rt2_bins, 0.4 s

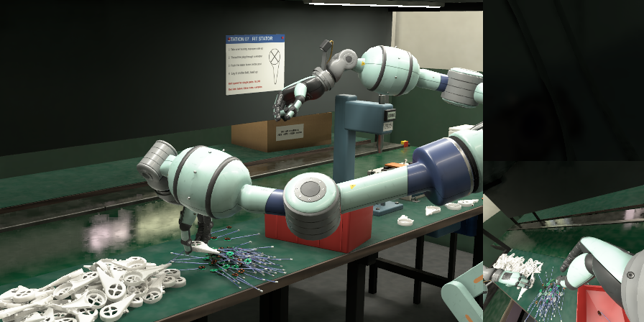R 636 169 310, -32 75 -58, 95 22 -24, 4, tips 15 33 125, 15 61 126, 6 44 74, -10 40 66. L 559 508 82, -1 -3 -100, -35 94 -2, 33, tips 15 -19 124, 24 -67 125, 6 -67 125, -10 -43 56. Camera -509 1371 539, 72 -67 -20, -68 -73 0

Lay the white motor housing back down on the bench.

0 128 127 128 128 128 128 245 128 128 128 128 128 128 128 128 128 128 128 128 128 128 125 128 128 128 207 128 128 128 128 128 128 128 128 128 128 128 128
